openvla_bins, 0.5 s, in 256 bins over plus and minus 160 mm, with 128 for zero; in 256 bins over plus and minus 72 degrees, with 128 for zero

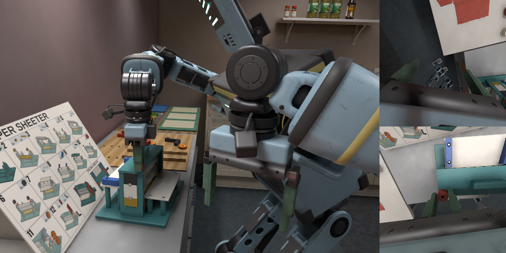R -135 102 713, -3 96 27, 0 -27 96, 26. L 85 127 412, -3 96 27, -85 -17 49, 110. Base. Camera 471, 3 -96 -27

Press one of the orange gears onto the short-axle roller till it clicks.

128 126 127 128 128 128 77 128 128 128 128 128 128 255 128 128 128
